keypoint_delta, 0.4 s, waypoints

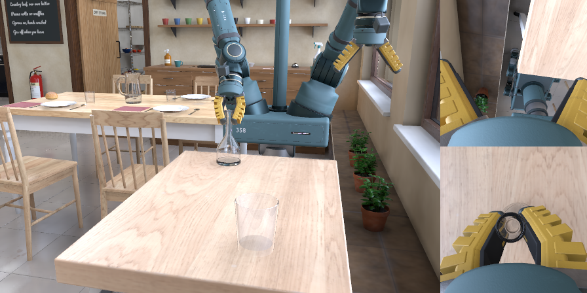R 24 216 1100, -6 82 -57, -99 0 11, 12. L 336 79 957, 0 100 0, -97 0 23, 87. Camera 1223, 0 26 97, 100 0 0

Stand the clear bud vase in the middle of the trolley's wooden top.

R500490498496500501504500500 L500500500495500501504500499
